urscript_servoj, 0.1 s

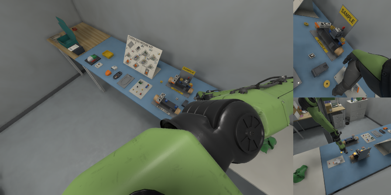R joints -62 74 92 -28 116, 184 -579 117, -10 3 -99, 64 -76 -9, 59, tips 15 -4 124, 15 97 126, 6 43 74, -10 40 66. Torso joints 904. Base. Camera 104 -36 841, 40 -26 -88, -54 -84 0
servoj([-1.0853, 1.2832, 1.6010, -0.4949, 2.0173])
rq_move(98)
set_thumb([0.015, -0.004, 0.124])
set_index([0.015, 0.097, 0.126])
set_middle([0.006, 0.043, 0.074])
set_ring([-0.010, 0.040, 0.066])
set_torso([0.904])
set_base([0.000, 0.000, 0.0000])

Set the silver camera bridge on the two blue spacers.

servoj([-1.0928, 1.2822, 1.5896, -0.6222, 2.1099])
rq_move(97)
set_base([0.000, 0.000, 0.0002])
